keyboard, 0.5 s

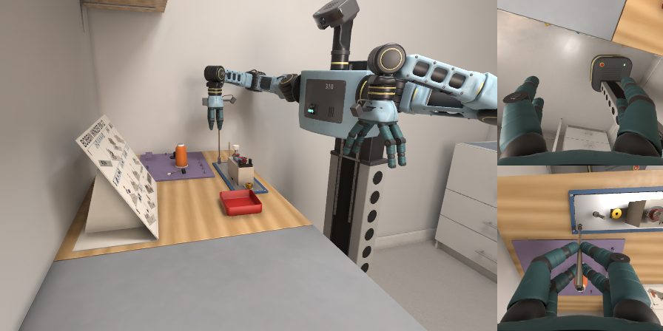R -141 227 1328, 0 100 0, 28 0 -96, 0, tips 19 -8 131, 19 8 131, -19 6 130, -19 -6 130. L 307 187 726, 0 100 0, -51 0 86, 112, tips 19 66 131, 19 -66 131, -19 -66 131, -19 66 131. Base. Camera 406, 1 29 96, 100 -2 0

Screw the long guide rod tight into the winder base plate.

R> d1 r1 w2 e7 thumb 0 -1 0 index 1 2 3 middle 0 2 2 ring 0 -2 2
